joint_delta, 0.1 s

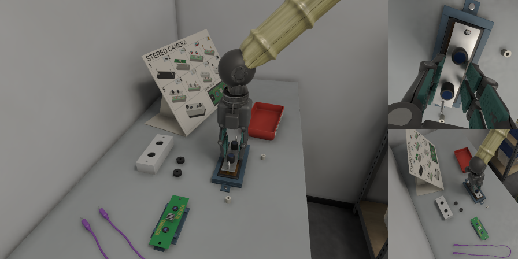R joints 138 8 19 96 -25 -48 107, 788 -121 61, 0 0 -100, -99 -17 0, 36. Torso joints 486. Camera 609 433 498, 40 -74 -54, -89 -45 -5

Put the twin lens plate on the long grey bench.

R500500500500500500499479
